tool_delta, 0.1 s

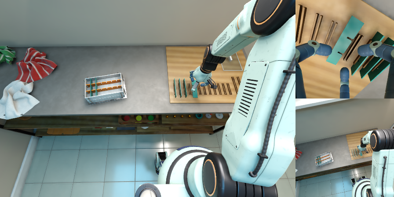R 284 680 412, 0 100 -1, -100 0 7, 50, tips 0 -33 134, 28 17 133, -29 16 134. Base. Camera 739, 0 90 43, 100 0 0

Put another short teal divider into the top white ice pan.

R500500510500500500498t500501499i500499499m501500498 B500500500
